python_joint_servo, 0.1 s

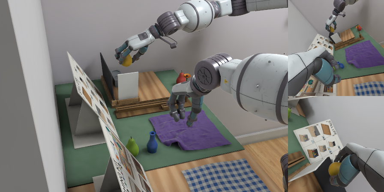R joints 85 46 -74 91 31 -39 15, 907 -210 225, 51 -21 -83, 71 65 27, 48, tips 22 20 153, 30 89 154, 6 89 154. L joints 101 68 -92 114 85 -45 -5, 646 251 236, 0 1 -100, -65 76 0, 23, tips 22 -36 154, 30 -80 155, 6 -80 154. Torso joints 499. Base. Camera 705 1078 807, 8 -85 -51, -100 -10 1
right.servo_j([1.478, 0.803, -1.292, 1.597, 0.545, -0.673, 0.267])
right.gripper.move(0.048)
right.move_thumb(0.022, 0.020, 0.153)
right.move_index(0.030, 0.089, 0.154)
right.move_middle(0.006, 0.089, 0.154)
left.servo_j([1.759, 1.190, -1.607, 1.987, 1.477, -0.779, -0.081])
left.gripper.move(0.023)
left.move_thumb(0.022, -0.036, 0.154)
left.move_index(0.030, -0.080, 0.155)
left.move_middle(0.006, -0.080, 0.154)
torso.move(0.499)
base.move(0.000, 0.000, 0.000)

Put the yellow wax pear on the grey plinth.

right.servo_j([1.474, 0.863, -1.287, 1.584, 0.589, -0.644, 0.236])
right.gripper.move(0.033)
right.move_thumb(0.022, 0.028, 0.152)
right.move_index(0.030, 0.084, 0.153)
right.move_middle(0.006, 0.087, 0.153)
